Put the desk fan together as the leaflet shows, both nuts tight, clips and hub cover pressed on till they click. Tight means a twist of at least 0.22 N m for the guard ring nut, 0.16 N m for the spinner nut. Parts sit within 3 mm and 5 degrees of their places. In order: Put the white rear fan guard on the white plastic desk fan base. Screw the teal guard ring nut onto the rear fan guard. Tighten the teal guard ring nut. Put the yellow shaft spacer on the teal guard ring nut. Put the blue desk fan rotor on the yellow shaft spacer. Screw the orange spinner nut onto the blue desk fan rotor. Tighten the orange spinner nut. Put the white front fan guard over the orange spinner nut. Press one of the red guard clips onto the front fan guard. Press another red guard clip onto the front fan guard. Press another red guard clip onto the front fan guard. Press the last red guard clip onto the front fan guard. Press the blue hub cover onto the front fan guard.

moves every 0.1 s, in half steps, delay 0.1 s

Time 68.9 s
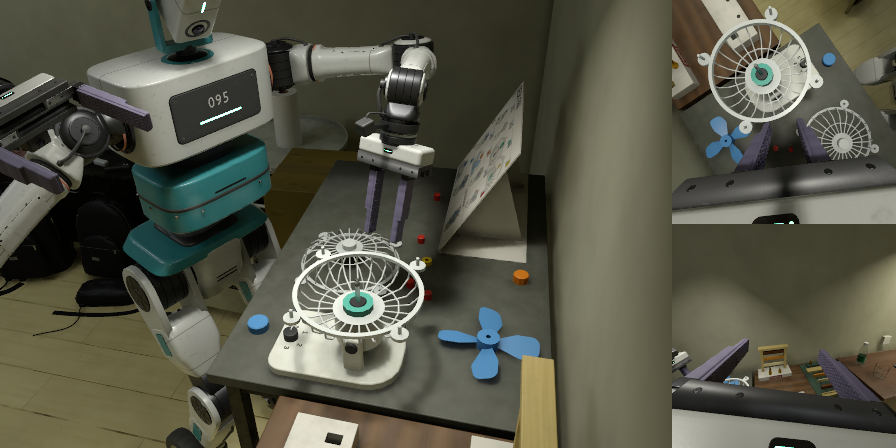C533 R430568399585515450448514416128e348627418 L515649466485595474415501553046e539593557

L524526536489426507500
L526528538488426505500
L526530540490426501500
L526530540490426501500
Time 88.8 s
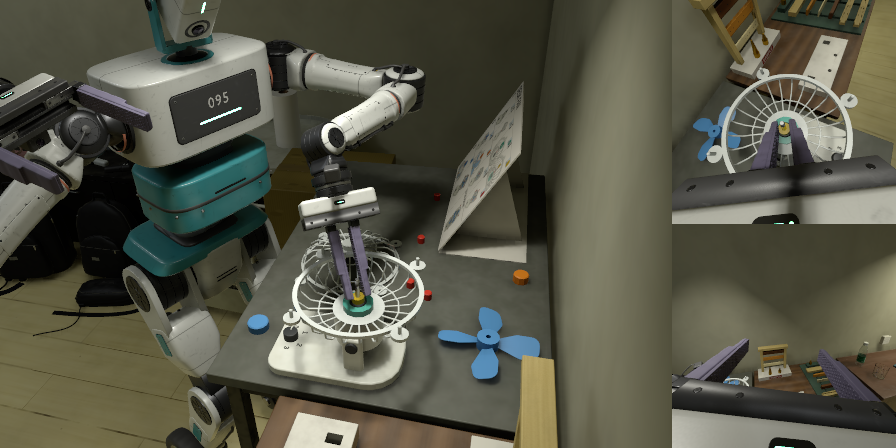C533 R430568400585515450448514416128e348627418 L502657434517581445404503474019e531603534

hold
L500500500
hold
hold
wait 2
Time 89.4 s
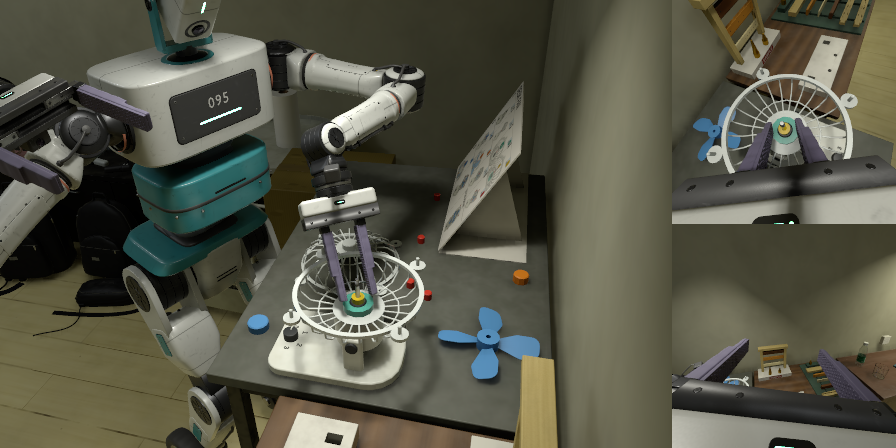C533 R430568399585515450448514416128e348627418 L502657434517581445404503474041e531603534

hold
L500476500
L502448500
L510424501
L526416503498498500507
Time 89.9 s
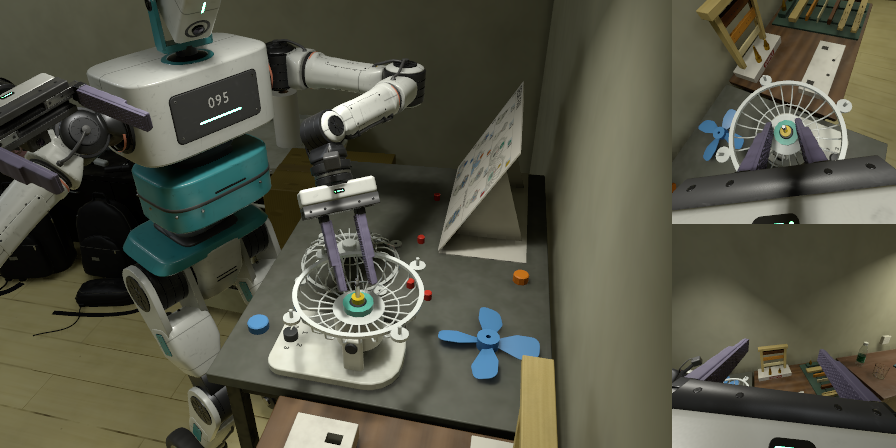C533 R430568399585515450448514416128e348627418 L503647434517581444404503474041e531598535

L559432510496496500500
L588460515494494499511
L602484516492494499500
L604500516492492499516
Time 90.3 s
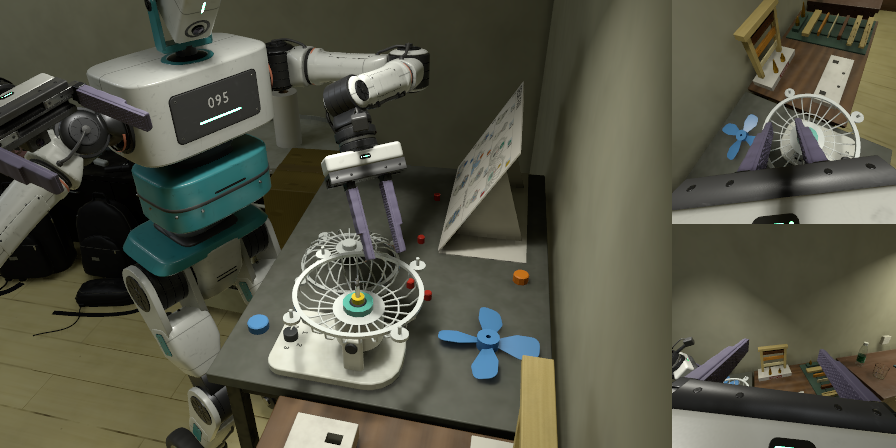C533 R430568400585515450448514416128e348627418 L520637437520579442405502470052e535596544

L602514518494492499500
L600528516494494499500
L594544515494494499500e510524543
L586558516494494499500e508526539
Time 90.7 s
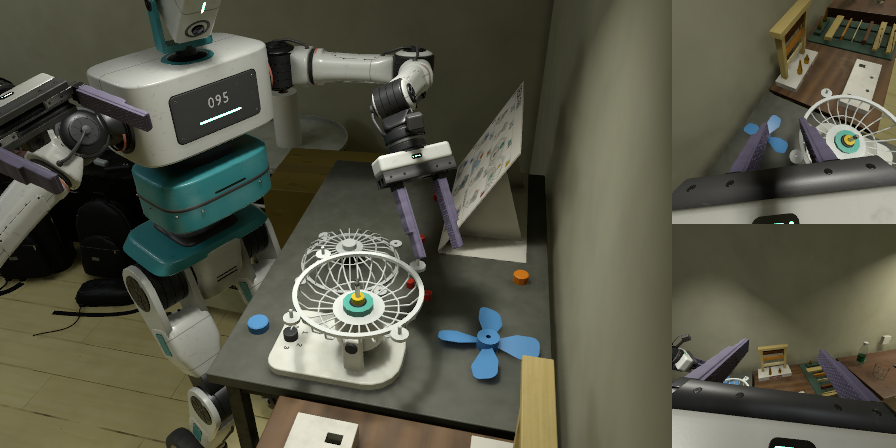C533 R430568400585515450448514416128e348627418 L544644441524575439406501465057e538600555

L574570513494494499500
L561582510494494499500
L545590508
L531592507498498498500
